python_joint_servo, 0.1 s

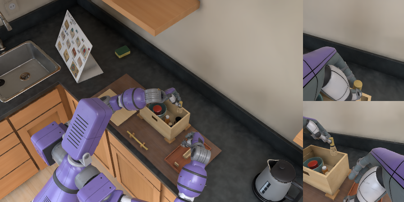R joints 119 67 -60 90 110 -73 27, 544 -256 235, -10 58 -81, 98 18 0, 34, tips 15 22 125, 23 71 125, 7 72 125, -10 40 66. L joints 119 2 -55 68 34 -88 99, 695 -72 237, 34 -52 -78, -81 -58 3, 5, tips 15 -33 124, 15 -61 125, 7 -45 63, -10 -43 56. Torso joints 382. Base. Camera -142 -720 1596, 43 44 -79, 72 -69 1
right.servo_j([2.082, 1.168, -1.048, 1.567, 1.913, -1.281, 0.478])
right.gripper.move(0.034)
right.move_thumb(0.015, 0.022, 0.125)
right.move_index(0.023, 0.071, 0.125)
right.move_middle(0.007, 0.072, 0.125)
right.move_ring(-0.010, 0.040, 0.066)
left.servo_j([2.070, 0.040, -0.953, 1.180, 0.602, -1.535, 1.725])
left.gripper.move(0.005)
left.move_thumb(0.015, -0.033, 0.124)
left.move_index(0.015, -0.061, 0.125)
left.move_middle(0.007, -0.045, 0.063)
left.move_ring(-0.010, -0.043, 0.056)
torso.move(0.382)
base.move(0.000, 0.000, 0.000)

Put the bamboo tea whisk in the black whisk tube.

right.servo_j([2.082, 1.167, -1.048, 1.567, 1.912, -1.281, 0.479])
left.servo_j([2.031, 0.064, -0.970, 1.234, 0.572, -1.515, 1.738])
left.gripper.move(0.000)
left.move_thumb(0.016, -0.039, 0.122)
left.move_index(0.016, -0.055, 0.123)
left.move_middle(0.007, -0.045, 0.065)
left.move_ring(-0.010, -0.042, 0.057)
